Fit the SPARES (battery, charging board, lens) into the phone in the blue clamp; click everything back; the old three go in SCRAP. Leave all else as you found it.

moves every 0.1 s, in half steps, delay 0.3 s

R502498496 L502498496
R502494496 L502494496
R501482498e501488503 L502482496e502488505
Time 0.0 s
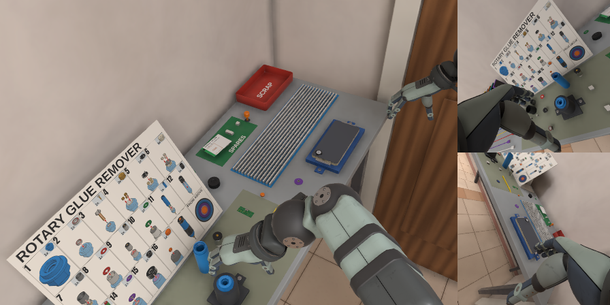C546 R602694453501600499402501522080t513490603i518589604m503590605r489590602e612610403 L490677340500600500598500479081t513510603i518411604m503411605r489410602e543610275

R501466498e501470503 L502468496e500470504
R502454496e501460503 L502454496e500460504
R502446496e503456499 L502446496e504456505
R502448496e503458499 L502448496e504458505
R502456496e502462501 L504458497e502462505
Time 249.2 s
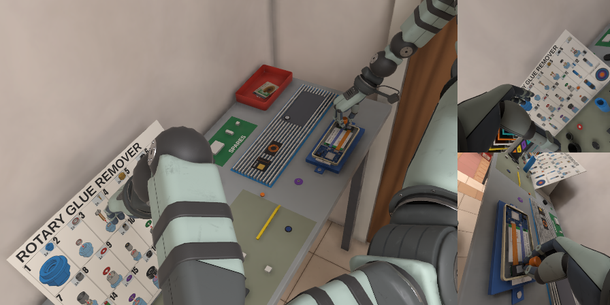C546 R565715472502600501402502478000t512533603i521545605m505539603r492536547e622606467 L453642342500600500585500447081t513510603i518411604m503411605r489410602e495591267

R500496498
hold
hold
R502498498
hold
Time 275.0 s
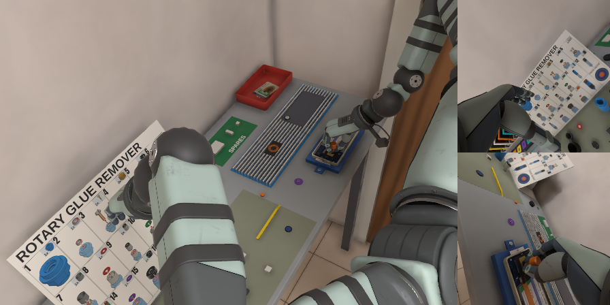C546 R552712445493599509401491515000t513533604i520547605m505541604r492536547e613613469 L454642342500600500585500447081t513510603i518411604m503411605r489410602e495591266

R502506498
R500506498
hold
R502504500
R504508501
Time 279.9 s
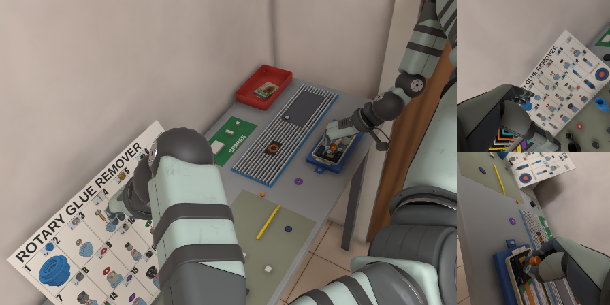C546 R552714444491599512402490514000t512534604i520547605m504541603r492536547e613616470 L454642342500600500585500447081t513510603i518411604m503411605r489410602e495591266

R502504500e494502501
R502506500
R504510501t501509497i499493498
R506516501t502511496i498493497m500497498
R508520501t502512495i498492497m500496498
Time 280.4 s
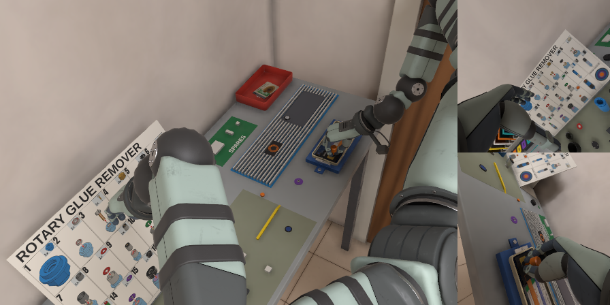C546 R552715444492599513402490515000t512534604i520547605m504541603r492536547e613618470 L454642342500600500585500447081t513510603i518411604m503411605r489410602e495591266

R508526503t503512495m500497499
R509528505
R509530505
hold
hold
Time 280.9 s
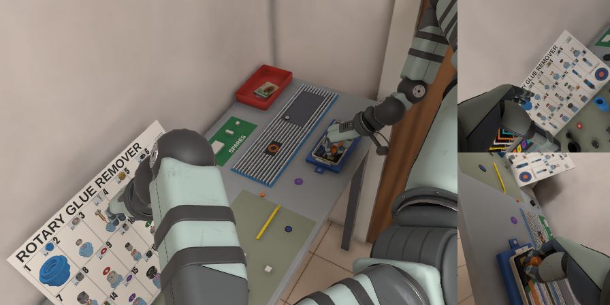C546 R552716444490599513402488515000t510534603i519547605m505540603r492536547e612620470 L454642341500600500585500447081t513510603i518411604m503411605r489410602e494591267

hold
R511532506
R511534506
hold
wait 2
R509522505
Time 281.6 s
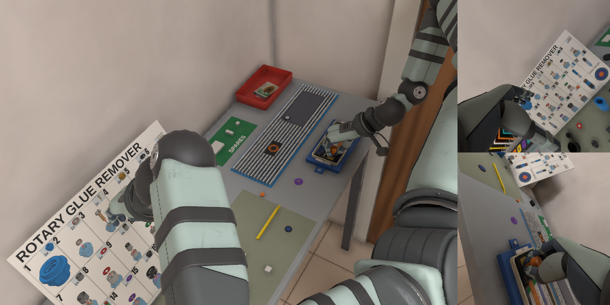C546 R552716444489599513402487516000t510534603i519547605m504540603r492536547e613620470 L454642341500600500585500447081t513510603i518411604m503411605r489410602e494591267

R507510505
R506504503
R504498501
R504496501
Rt502510497i499493498
R502502500t502508498i499494498m500499499
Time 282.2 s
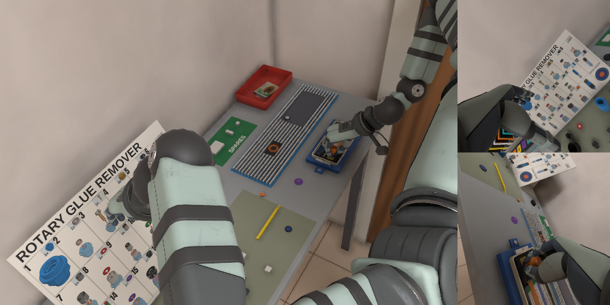C546 R552716444491599513402489515000t511534603i520547605m505540603r492536547e613619470 L453642342500600500585500447081t513510603i518411604m503411605r489410602e495591267

R502504500
R504510501m500498499
R506516501t502510496m500497498
R508522501t502511496i498493497m500496498
R508528503t503512495
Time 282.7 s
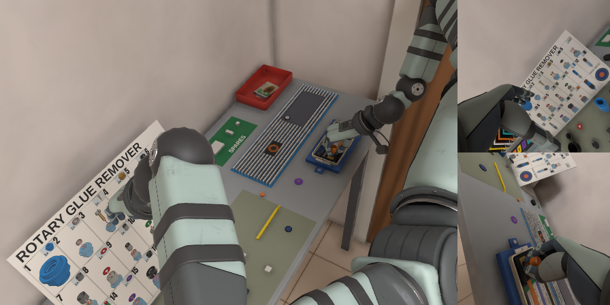C546 R552715444491599513402490515000t511534604i520547606m505541604r492536547e613618470 L454642342500600500585500447081t513510603i518411604m503411605r489410602e495591266

R509532505
R509534505
Rt504512496
hold
hold
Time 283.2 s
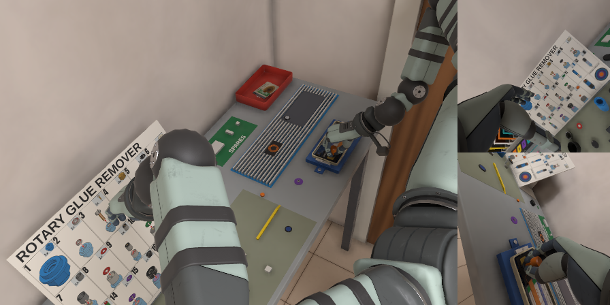C546 R552716444489599513402487515000t510534603i520547605m505541603r492536547e612620470 L454642341500600500585500447081t513510603i518411604m503411605r489410602e494591267

R507526505
R504516503
R504506503
R504498503
R504492501
R502488498
